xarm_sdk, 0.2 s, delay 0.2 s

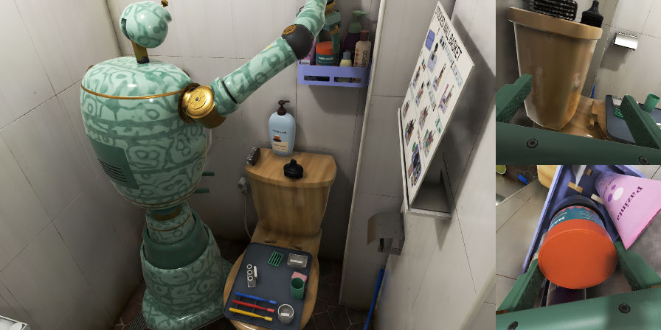R 568 -401 809, 15 -11 -98, 55 83 -1, 82. L 262 5 236, 46 -89 0, -89 -46 -1, 106. Base. Camera -608 -885 1228, 64 49 -60, 56 -83 -7
right.set_servo_cartesian([567.9, -401.1, 808.7, -179.4, 10.8, 146.5])
right.set_gripper_position(632)
left.set_servo_cartesian([262.3, 4.6, 236.5, -81.2, -89.2, -161.6])
left.set_gripper_position(819)
base.move(0.0, 0.0, 0.0)

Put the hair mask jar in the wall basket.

right.set_servo_cartesian([568.2, -400.8, 808.3, -179.4, 10.8, 146.5])
right.set_gripper_position(748)
left.set_servo_cartesian([262.4, 4.6, 236.6, -80.9, -89.2, -161.9])
